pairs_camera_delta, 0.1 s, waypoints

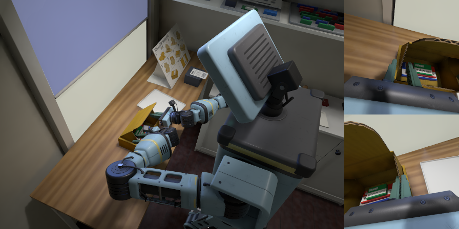R -105 1 1186, -88 -10 47, 43 -62 66, 2. L -171 122 1055, -79 11 61, 39 -67 63, 26. Base. Camera 987, 8 -67 -74

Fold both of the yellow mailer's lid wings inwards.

R: position x=+0 y=+0 z=+1 rotation rx=-0.2 ry=+0.4 rz=+0.1 grip=-2 | L: position x=+32 y=-11 z=-27 rotation rx=-0.1 ry=+0.5 rz=-0.4 | base forward=+0 left=+0 turn_left=+0.0
